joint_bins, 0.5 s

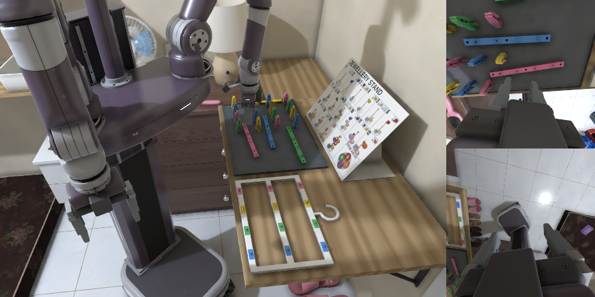R joints 21 17 12 141 1 9 -2, 280 -270 271, 1 0 -100, -34 -94 0, 94. L joints 78 30 52 108 -2 -11 -43, 111 410 109, 1 0 -100, 53 -85 0, 40. Torso joints 885. Base. Camera 743 -407 802, -53 56 -63, 74 67 -3

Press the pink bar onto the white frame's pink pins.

128 128 128 128 128 128 128 255 127 129 129 128 133 126 158 87 128 128 128 128
